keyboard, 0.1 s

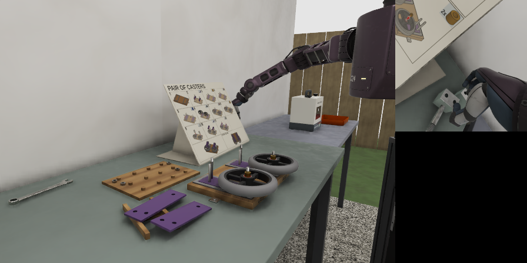R 166 231 1355, 0 100 0, -96 0 29, 25, tips 13 13 91, 13 65 92, 6 36 62, -8 34 55, -18 32 50. Base. Camera 307, 0 21 98, 100 -1 0

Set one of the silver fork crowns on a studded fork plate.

> f7
